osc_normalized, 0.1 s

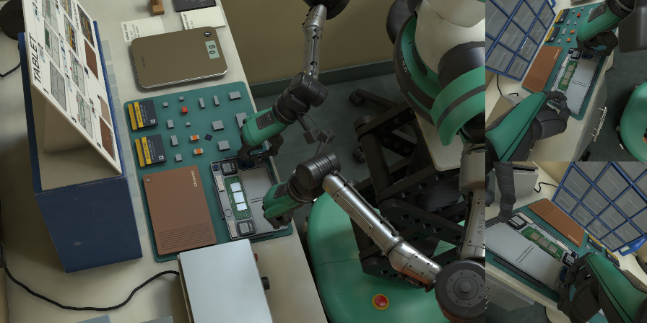R 404 -33 15, 0 0 -100, 100 7 0, 1, tips 18 34 106, 19 56 108, 6 44 65, -10 41 57, -22 41 52. L 366 169 73, -29 15 -94, -83 45 33, 0, tips 32 -78 94, 29 -110 121, 5 -41 64, -10 -38 59, -22 -37 55. Base. Camera 604 914 1370, -10 -57 -82, -99 15 1

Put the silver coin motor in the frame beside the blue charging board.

[0.000, -0.002, -0.013, 0.000, 0.000, 0.000, 1.00, 0.000, 0.000, 0.000, 0.000, 0.000, 0.000, 0.000, 0.000, 0.000, 0.000, 0.000, 0.000, 0.000, 0.000, 0.000, 0.000, 0.000, 0.000, 0.000, 0.000, 0.000, 1.00, 0.000, 0.000, 0.000, 0.000, 0.000, 0.000, 0.000, 0.000, 0.000, 0.000, 0.000, 0.000, 0.000, 0.000, 0.000, 0.000, 0.000, 0.000]
